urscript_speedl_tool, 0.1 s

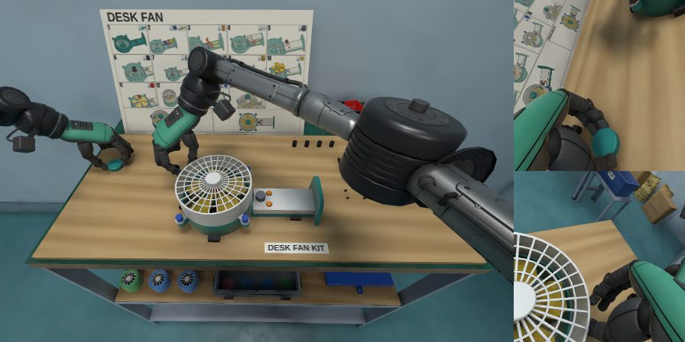R -166 383 355, 1 100 0, -88 1 -47, 16, tips 15 32 125, 24 62 126, 6 63 126, -10 41 66, -21 39 60. L -380 443 422, 0 100 0, -87 0 -49, 31, tips 16 -24 124, 24 -69 126, 7 -69 125, -10 -40 60, -21 -39 55. Base. Head 0 40. Camera 470, 0 75 66, 100 0 0

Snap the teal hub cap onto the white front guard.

speedl(in_tool([0.000, 0.000, 0.000, 0.00, 0.00, 0.00]), a=5) # right
rq_move(196) # right
set_thumb([0.000, 0.000, 0.000]) # right
set_index([0.000, 0.000, 0.000]) # right
set_middle([0.000, 0.000, 0.000]) # right
set_ring([0.000, 0.000, 0.000]) # right
set_little([0.000, 0.000, 0.000]) # right
speedl(in_tool([0.000, 0.009, 0.001, 0.00, 0.00, 0.00]), a=5) # left
rq_move(213) # left
set_thumb([0.000, 0.000, 0.000]) # left
set_index([0.003, 0.011, -0.008]) # left
set_middle([0.000, 0.000, 0.000]) # left
set_ring([0.001, -0.009, -0.022]) # left
set_little([-0.004, -0.011, -0.014]) # left
set_base([0.000, 0.000, 0.00])
set_head([0.00, 0.00])
